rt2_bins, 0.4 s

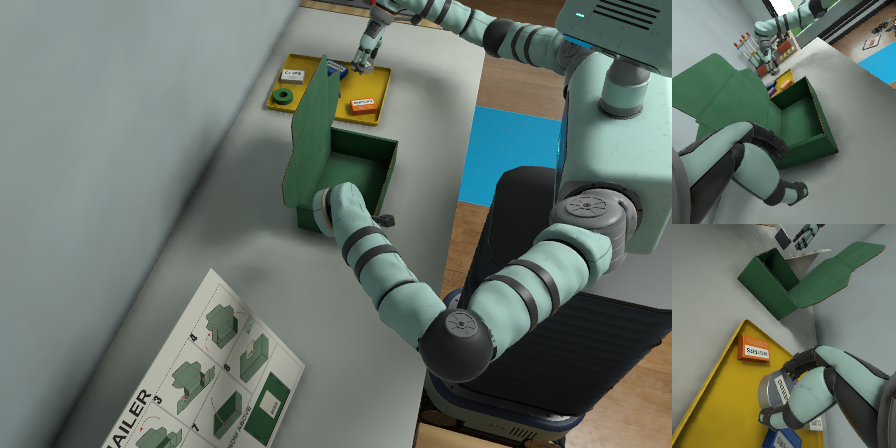R 573 -380 883, 15 -5 -99, 35 94 0, 45, tips 13 11 105, 18 68 105, 3 68 105. L 477 186 943, -8 -3 -100, -42 91 0, 40, tips 13 -13 104, 17 -66 105, 3 -66 105. Base. Camera 326 817 1812, 16 -58 -80, -96 -27 1

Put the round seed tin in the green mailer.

0 126 132 131 128 128 129 160 128 128 128 128 128 128 128 128 128 128 128 128 128 128 128 129 128 128 128 128 128 128 128 128 128 128 128 128
